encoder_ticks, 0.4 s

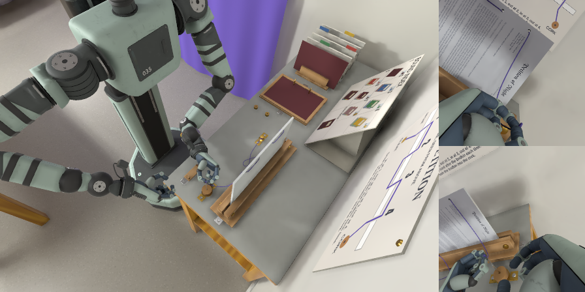R joints 83 95 54 131 -5 -2 -31, 370 -207 891, 8 93 -36, 94 -19 -27, 10, tips 15 23 90, 14 56 92, 6 37 62, -9 33 56. L joints 31 7 79 87 -69 26 -67, 445 -129 846, 50 -86 -4, -87 -50 1, 0, tips 16 -33 90, 16 -43 92, 5 -38 53, -9 -36 47. Torso joints 719. Base. Camera 678 -334 1620, -33 38 -86, 75 66 0
2989,3125,2658,3538,1996,2024,1691,10,15,23,90,14,56,92,6,37,62,-9,33,56,2398,2130,2948,3038,1257,2338,1282,0,16,-33,90,16,-43,92,5,-38,53,-9,-36,47,719,0,0,2048

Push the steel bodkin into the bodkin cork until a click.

2989,3123,2658,3537,1995,2024,1691,10,15,23,91,14,56,92,6,37,62,-9,33,55,2395,2128,2945,3028,1259,2337,1285,9,14,-23,91,14,-55,92,5,-37,62,-9,-33,54,719,0,0,2048
